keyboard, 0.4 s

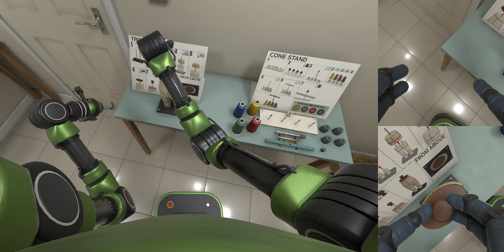R -93 556 548, 27 93 23, 65 0 -76, 18, tips 0 -18 144, 12 15 145, -12 19 146. L -374 605 376, -21 87 45, 91 0 42, 82, tips 0 50 145, 12 -49 146, -12 -49 147. Base. Camera 1595, 0 89 46, 100 0 0

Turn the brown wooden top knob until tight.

R> x15
